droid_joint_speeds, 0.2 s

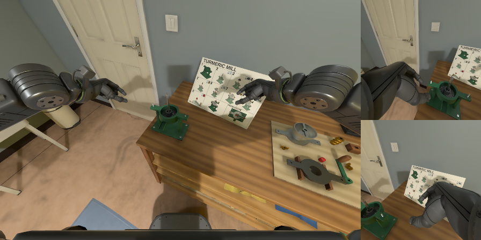R joints 68 77 -53 134 65 -63 95, 481 -203 322, 23 60 -77, 94 -35 0, 27, tips 13 12 104, 12 67 105, 5 36 62, -9 34 55, -18 32 50. L joints 82 77 -67 134 66 -61 97, 483 198 322, 22 -60 -77, -94 -34 0, 15, tips 13 -20 105, 13 -59 105, 6 -37 63, -8 -34 55, -18 -33 50. Torso joints 729. Base. Head 0 49. Camera 137 1 597, 66 0 -76, 0 -100 0

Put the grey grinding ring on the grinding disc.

[0.00, 0.02, 0.00, 0.01, 0.01, 0.01, 0.00, 0.66, 0.000, 0.000, 0.000, 0.000, 0.000, 0.000, 0.000, 0.000, 0.000, 0.000, 0.000, 0.000, 0.000, 0.000, 0.000, 0.00, 0.00, 0.00, 0.01, 0.00, -0.01, 0.01, 0.81, 0.000, 0.000, 0.000, 0.000, 0.000, 0.000, 0.000, 0.000, 0.000, 0.000, 0.000, 0.000, 0.000, 0.000, 0.000, 0.000, -0.006, -0.040, -0.22, 0.00, 0.00]
